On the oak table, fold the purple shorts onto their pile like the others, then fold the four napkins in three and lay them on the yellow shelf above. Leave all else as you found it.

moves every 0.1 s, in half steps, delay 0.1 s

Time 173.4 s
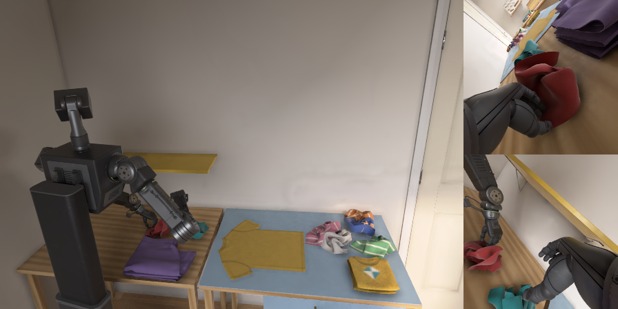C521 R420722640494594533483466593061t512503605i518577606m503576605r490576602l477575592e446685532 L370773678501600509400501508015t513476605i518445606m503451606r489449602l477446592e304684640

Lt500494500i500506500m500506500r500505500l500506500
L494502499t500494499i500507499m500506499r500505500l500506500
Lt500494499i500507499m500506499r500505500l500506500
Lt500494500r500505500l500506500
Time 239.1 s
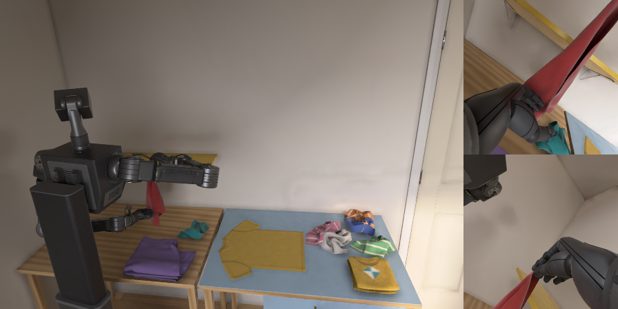C521 R388664652423557528446418520000t511538605i518542605m503538605r490538602l477540592e469648574 L387726635592526530534490406036t513485604i517437605m503436605r489436602l477434592e284703579

hold
hold
hold
hold
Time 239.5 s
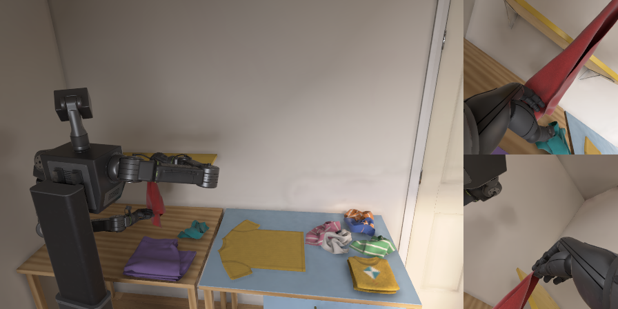C521 R388664652423557528446418520000t511538605i518542605m503538605r490538602l477540592e469648574 L387726635592526530534490406036t513485604i517437605m503436605r489436602l477434592e284703579

hold
hold
L504498498500488500500
L508498499500476500500
L514498499500468500500
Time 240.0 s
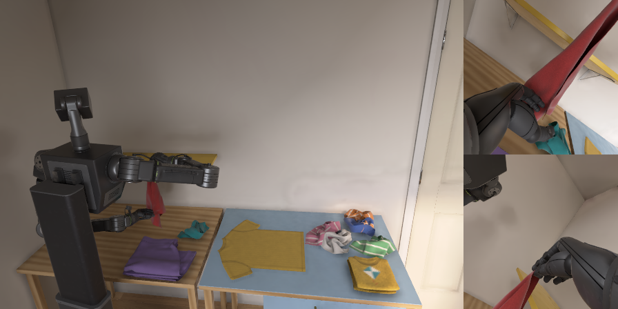C521 R388664653423557528446418520000t511538605i518542605m503538605r490538602l477540592e469648574 L387726635591526532535490407036t513485604i517437605m503436605r489436602l477434592e285703578

L514500499500466500500
L516498502500464500500
L514498501500464500500
L514498501498464500500e567498495
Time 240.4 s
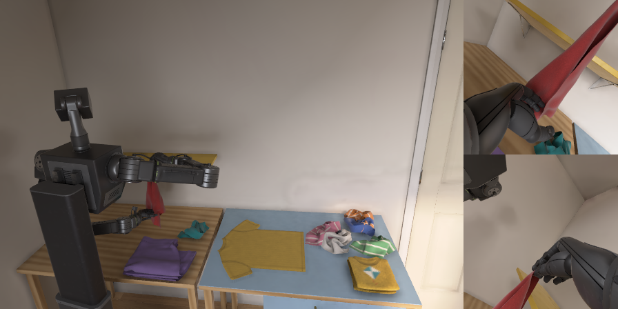C521 R389664652423557528446418520000t511538605i518542605m503538605r490538602l477540592e469648574 L389726636583526550553490416036t513485604i517437605m503436605r489436602l477434592e296703572

L514498501498466500500e560500508
L510498501500478500500e541500512
L504498500500488500500e521500506
hold
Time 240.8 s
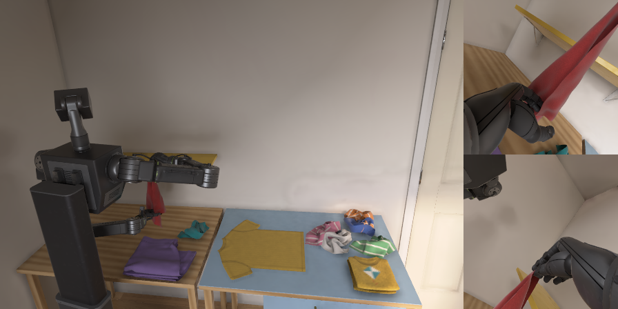C521 R388664652423557528446418520000t511538605i518542605m503538605r490538602l477540592e469648574 L392726637572526564568490427036t513485604i517437605m503436605r489436602l477434592e306703572

hold
hold
hold
hold
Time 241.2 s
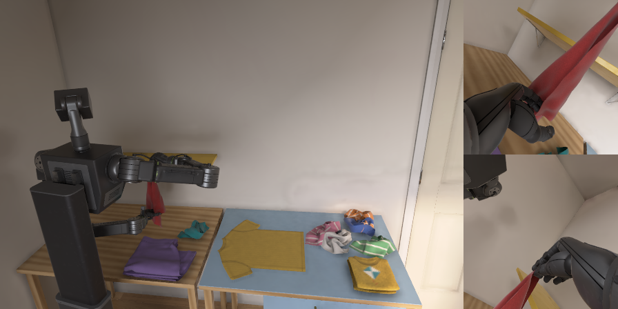C521 R388664652423557528446418520000t511538605i518542605m503538605r490538602l477540592e469648574 L392726637570526566570490429036t513485604i517437605m503436605r489436602l477434592e307703572

hold
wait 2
L496500502t500496500i500504500m500505500r500505500l500504500
L494500503t500495500i500505500e494504516
L493500505i500505500m500505500r500505500l500504500e492504523
